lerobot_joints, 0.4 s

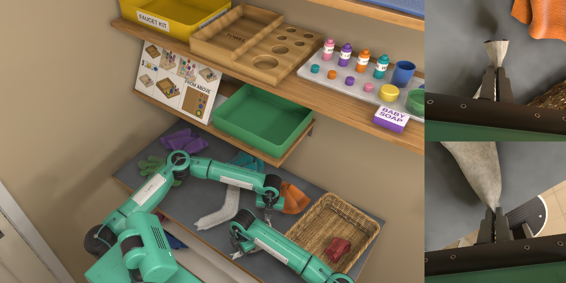R joints 89 36 -84 127 -87 95 -66, 422 -105 53, -1 0 -100, -40 -92 0, 3. L joints 100 1 -99 71 -78 85 -86, 620 -104 54, 0 0 -100, 43 -90 0, 4. Torso joints 491. Base. Camera -156 -465 1362, 54 45 -71, 61 -79 -4
{"right_j1.pos": 89.4, "right_j2.pos": 36.4, "right_j3.pos": -83.7, "right_j4.pos": 127.1, "right_j5.pos": -86.7, "right_j6.pos": 95.2, "right_j7.pos": -65.9, "right_grip.pos": 3, "left_j1.pos": 99.5, "left_j2.pos": 0.8, "left_j3.pos": -99.0, "left_j4.pos": 71.0, "left_j5.pos": -78.2, "left_j6.pos": 84.6, "left_j7.pos": -85.5, "left_grip.pos": 3, "t1.pos": 491.2, "forward.pos": 0.0, "left.pos": 0.0, "turn_left.pos": 0.0}

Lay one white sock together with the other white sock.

{"right_j1.pos": 91.1, "right_j2.pos": 29.5, "right_j3.pos": -82.5, "right_j4.pos": 124.2, "right_j5.pos": -84.5, "right_j6.pos": 96.2, "right_j7.pos": -61.6, "right_grip.pos": 0, "left_j1.pos": 101.2, "left_j2.pos": 6.7, "left_j3.pos": -98.2, "left_j4.pos": 77.1, "left_j5.pos": -77.6, "left_j6.pos": 85.8, "left_j7.pos": -85.4, "left_grip.pos": 5, "t1.pos": 491.2, "forward.pos": 0.0, "left.pos": 0.1, "turn_left.pos": 0.0}
